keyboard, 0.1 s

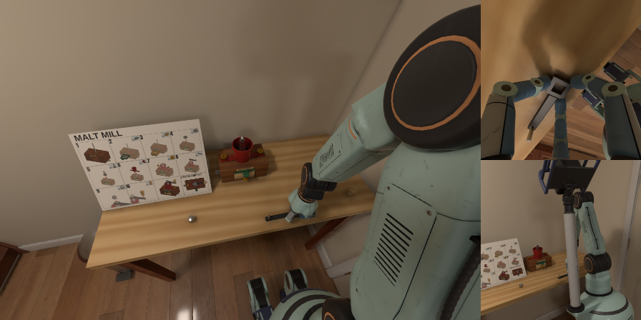R 207 645 268, 0 100 1, 19 1 -98, 32, tips 0 -24 145, 21 12 144, -20 11 144. Base. Camera 1458, 0 77 63, 100 0 0

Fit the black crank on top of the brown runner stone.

> r3 x15
